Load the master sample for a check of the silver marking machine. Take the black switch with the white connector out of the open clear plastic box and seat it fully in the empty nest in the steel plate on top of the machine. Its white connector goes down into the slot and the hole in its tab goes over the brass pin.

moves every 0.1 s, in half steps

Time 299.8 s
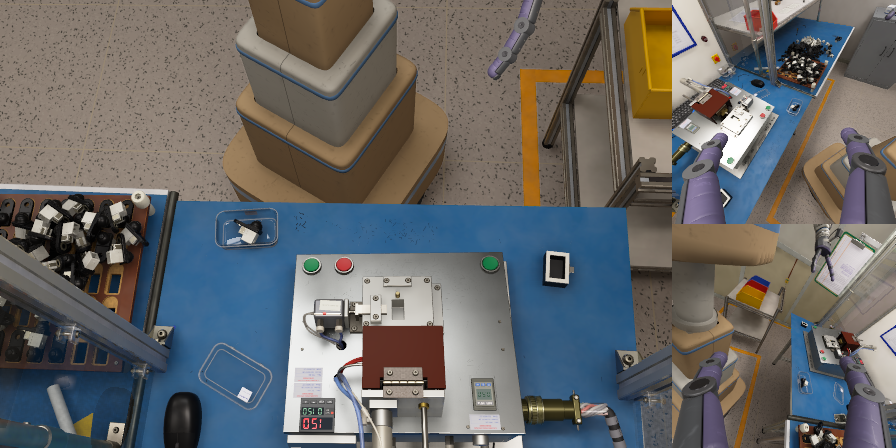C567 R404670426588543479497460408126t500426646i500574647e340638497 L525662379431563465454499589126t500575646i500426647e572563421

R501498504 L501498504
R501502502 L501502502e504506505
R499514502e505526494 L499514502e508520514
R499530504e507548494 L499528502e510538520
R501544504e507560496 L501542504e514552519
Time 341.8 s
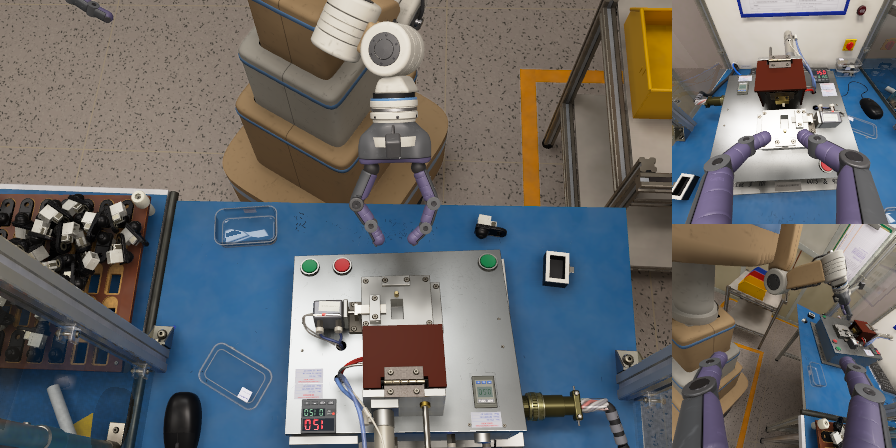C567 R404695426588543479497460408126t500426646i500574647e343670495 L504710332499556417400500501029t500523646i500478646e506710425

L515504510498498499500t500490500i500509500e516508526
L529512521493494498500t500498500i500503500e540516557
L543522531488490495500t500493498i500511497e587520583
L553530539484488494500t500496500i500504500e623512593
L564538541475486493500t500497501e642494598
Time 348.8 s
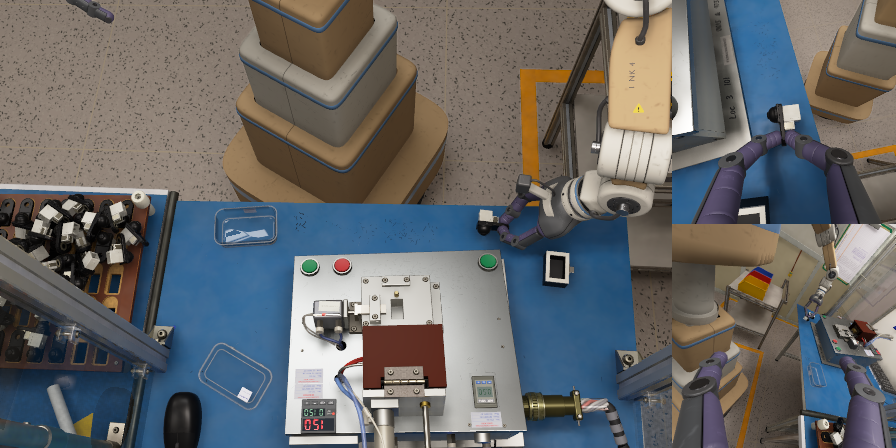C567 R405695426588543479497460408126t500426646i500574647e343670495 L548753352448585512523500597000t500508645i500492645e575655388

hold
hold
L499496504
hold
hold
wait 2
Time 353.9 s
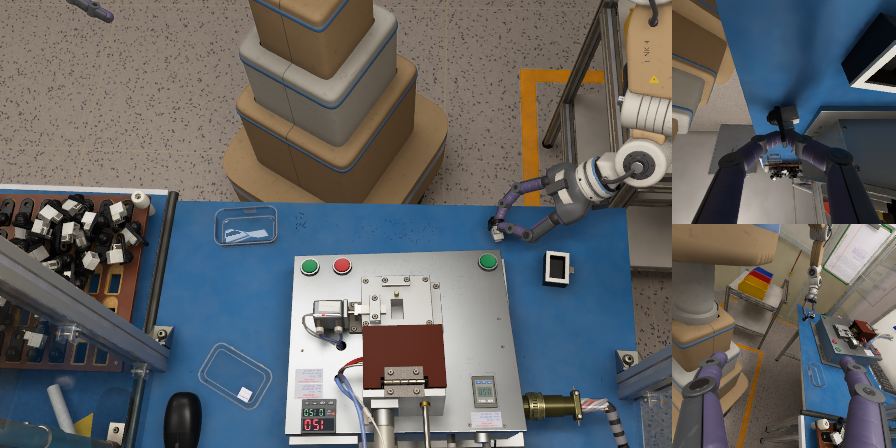C567 R405695426588543479497460408126t500426646i500574647e343670495 L547753353430571492510499401000t500508645i500492645e580655394

Lt500492497i500512495
L501500504t500497499i500504499
Lt500501500i500499500
Lt500503500i500497500
Lt500505500i500496499
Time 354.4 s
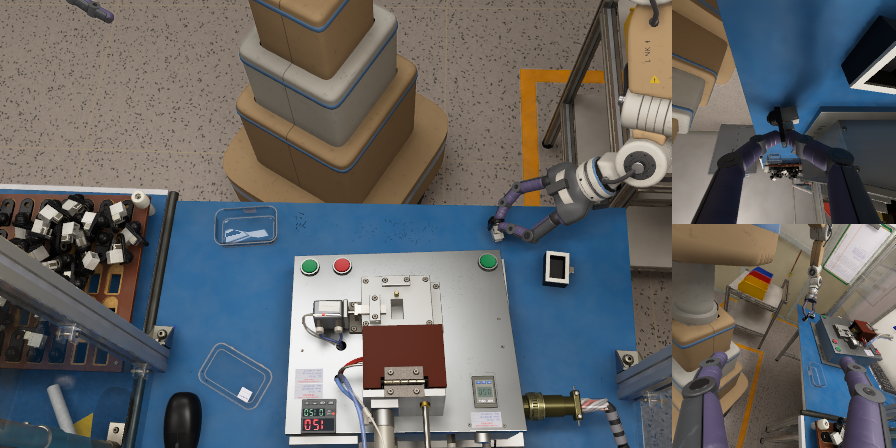C567 R405695426588543479497461408126t500426646i500574647e343670495 L547753353431572493510500401003t500509645i500490646e580654394

L497500505t500509501i500493500
Lt500511502
Lt500510502
L501494502t500503501
L501480502t500499500
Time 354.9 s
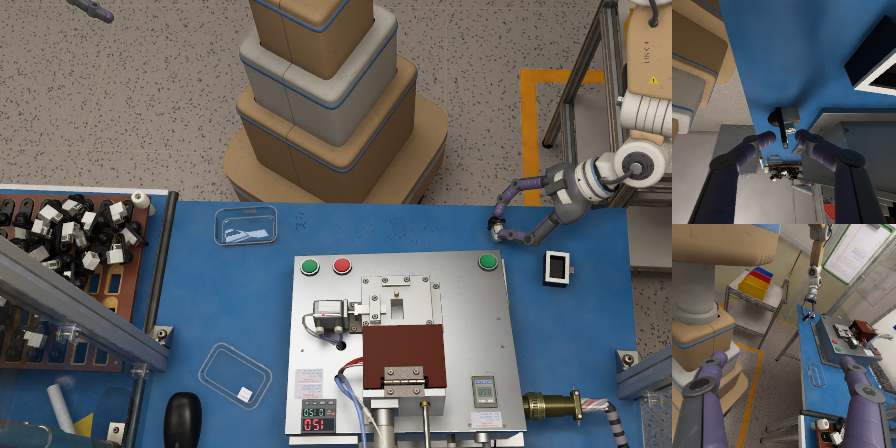C567 R405695426588543479497461408126t500426646i500574647e343670495 L547753353431572493510500401021t500521646i500483646e580654394

L499466502500498500500t500502500i500494501
L497462505503492497500
L498468507506482492500
L497474509509468489500i500498500
L494480514513454486500
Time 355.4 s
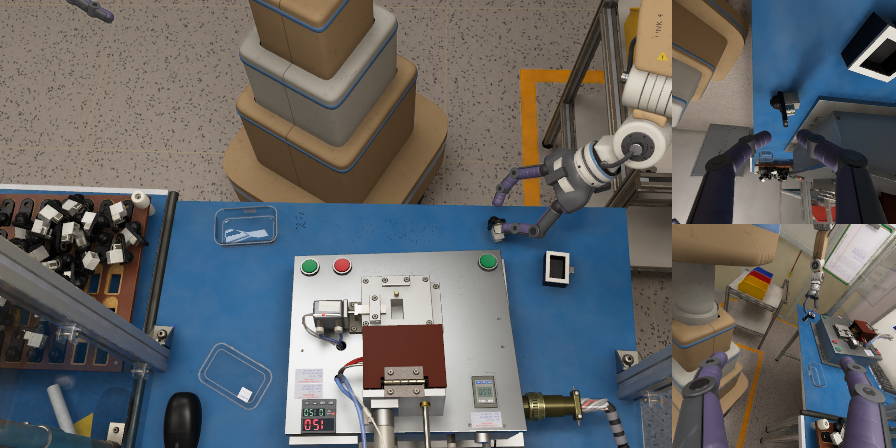C567 R405695426588543479497461408126t500426646i500574647e343670495 L547746354436576487524503403028t500523646i500478647e583643395

L493486519514446483500
L492490521512442484500
L492494521509440487500
L492496521507438488500
L492498521503438491500
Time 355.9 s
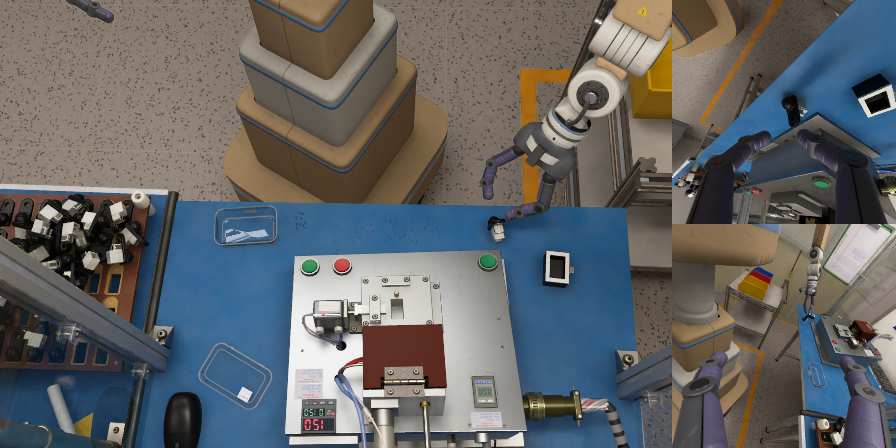C567 R405695426588543479497461408126t500426646i500574647e343670495 L545745358459585467570506429029t500523646i500477647e584632399

L494500521502438491500
L493504519498438494500
L491504519494438495500
L493508519491440497500
L492510517489440497500
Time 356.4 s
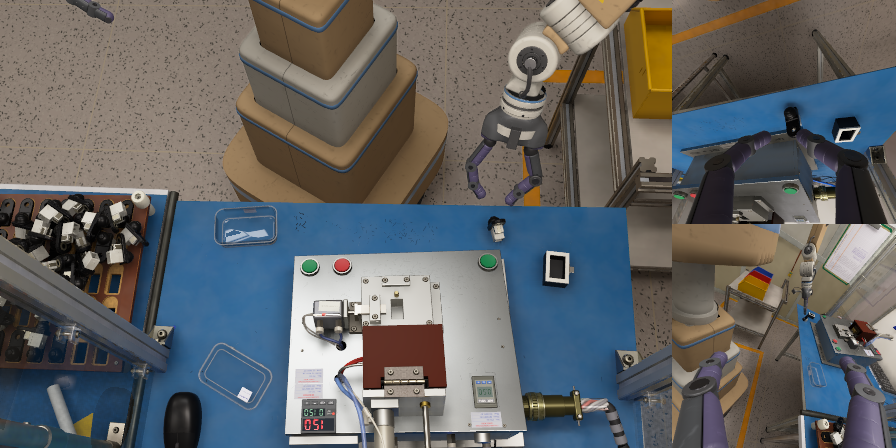C567 R405695426588543479497461408126t500426646i500574647e343670495 L544747362488585449598501478029t500523646i500477647e584638397

L493512512489448499500
L496512507489460499500
L499516502492474500500
L499518498496486499500
hold
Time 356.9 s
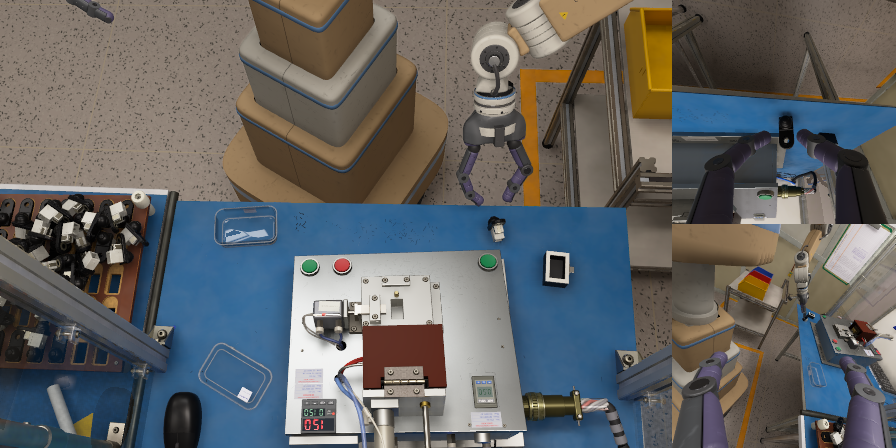C567 R405695426588543479497461408126t500426646i500574647e343670495 L544751363505581442599501510029t500523646i500477647e581651395

L498500501
hold
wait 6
L501498502
hold
hold
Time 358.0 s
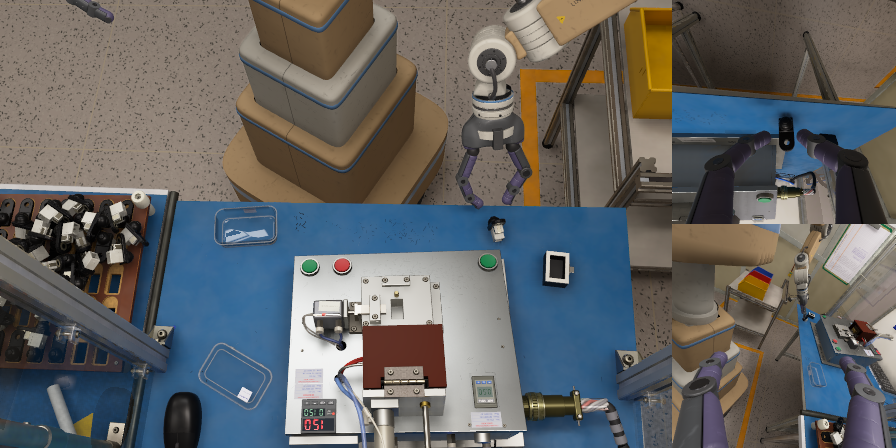C567 R405695426588543479497461408126t500426646i500574647e343670495 L543752362506581442599501511029t500523646i500477647e581652394

L501496504
hold
L501500502
L501512496498496501500
L500522487498492499500
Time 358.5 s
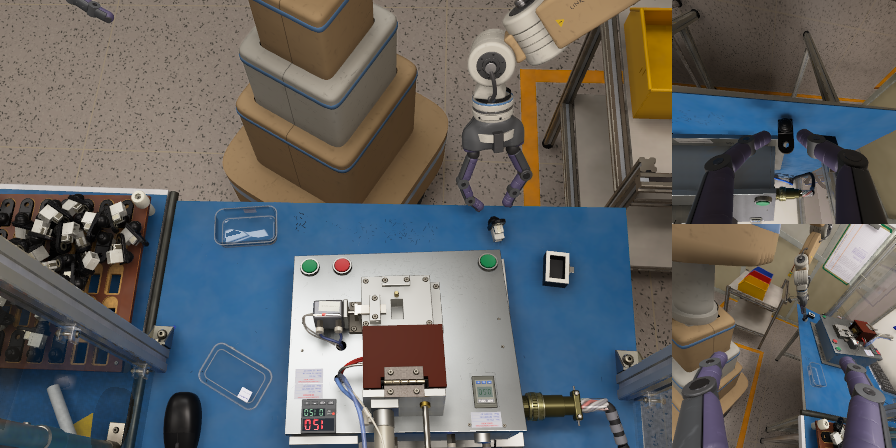C567 R405695426588543479497460408126t500426646i500574647e343670495 L544754361507581442599501513029t500523646i500477647e581653394

L502528485498492499500
L502526485
L502520487500498500500
L503512491
L501504498
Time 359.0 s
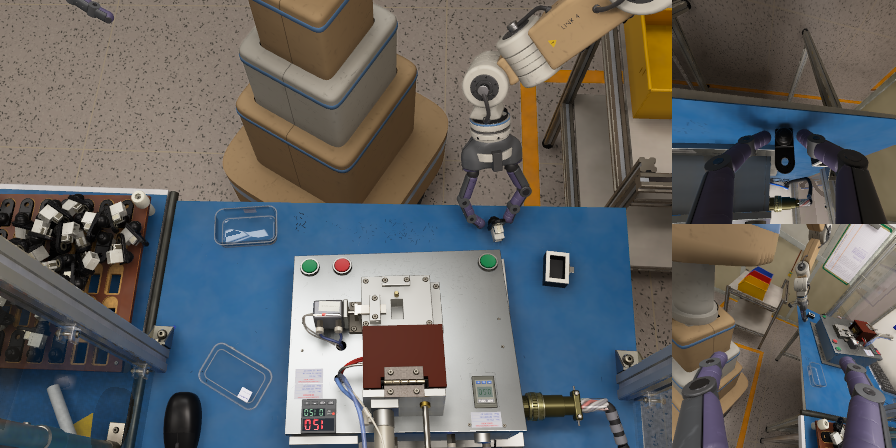C567 R405695426588543479497461408126t500426646i500574647e343670495 L545760357509580441599500516029t500523646i500477647e579658393

hold
hold
L499498502t500494500i500505500
hold
Lt500494500i500505500
Lt500494500i500505500
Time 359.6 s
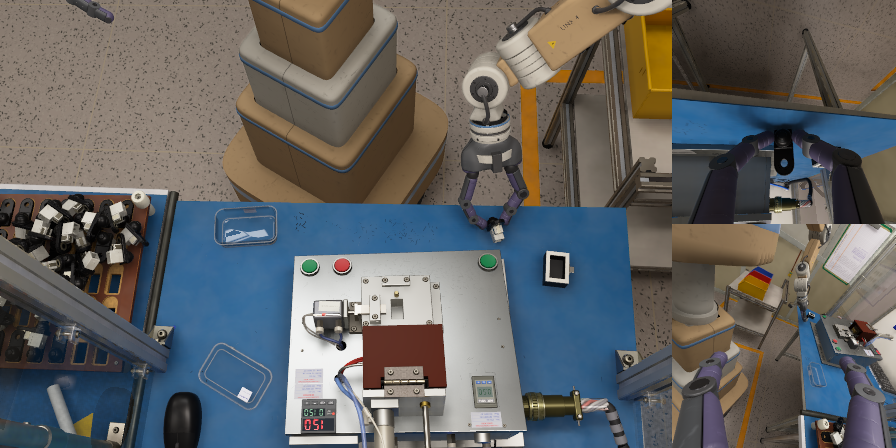C567 R405695426588543479497461408126t500426646i500574647e343670495 L544760357509581441599500516018t500517647i500482647e578658393

Lt500494500i500506500
Lt500496498i500505498
Lt500492496i500513494
Lt500487493i500521490
Lt500486493i500521490
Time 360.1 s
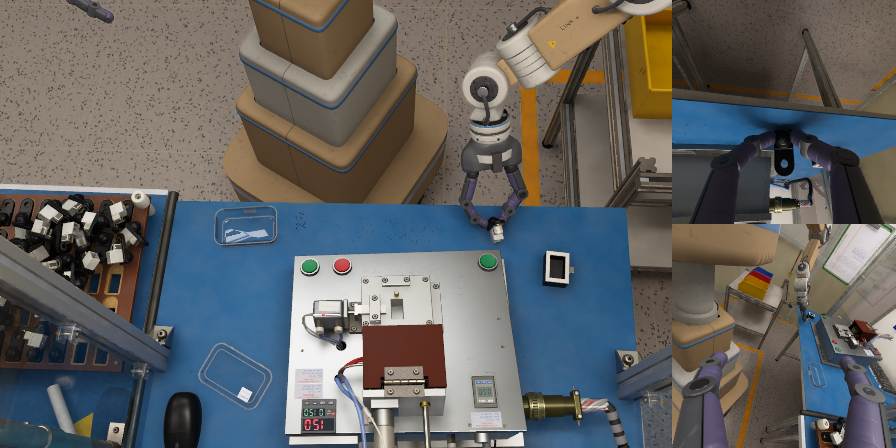C567 R405695426588543479497461408126t500426646i500574647e343670495 L544760357509581441599500516013t500514646i500484646e578658393

Lt500485494i500521491
hold
hold
L499480504
L499464504499504496500
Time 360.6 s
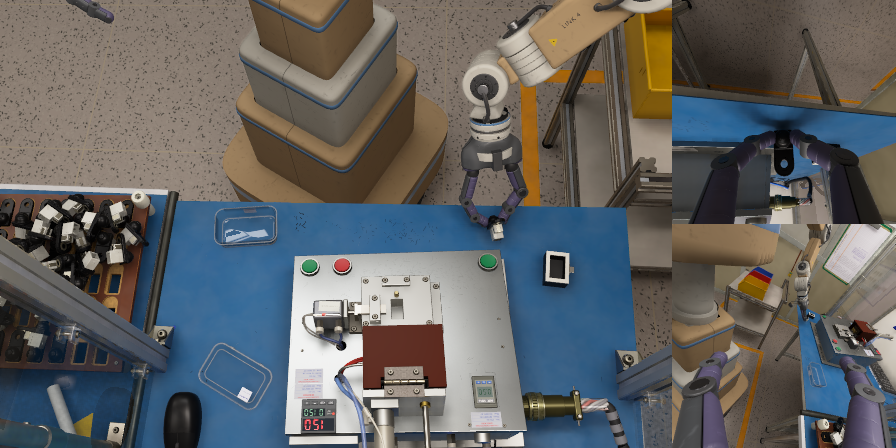C567 R405695426588543479497461408126t500426646i500574647e343670495 L544758357509581441599500515013t500514646i500484646e579657393

L498450501500512492500
L498442499498520486500
L493436496498528480500
L488436493498536473500t500485493i500523490
L486438489497542470500
